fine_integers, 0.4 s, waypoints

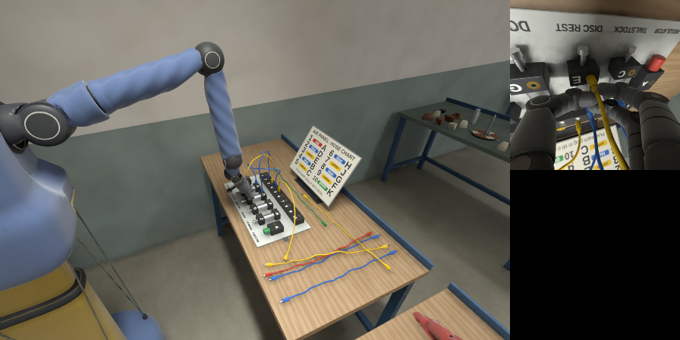R 151 -949 921, 29 -45 -84, 95 2 32, 0, tips 0 -6 155, 15 12 158, -15 0 156. Base. Camera -889 -530 1847, 75 -33 -57, -42 -91 -2
15088,-94948,92093,18743,17727,-1378,0,0,-636,15469,1517,1204,15801,-1517,-23,15608,0,0,0

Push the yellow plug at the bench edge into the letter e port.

14975,-94880,91870,18672,17739,-1537,0,0,946,14449,1517,-862,14845,-1517,-1157,14908,-2,-1,3
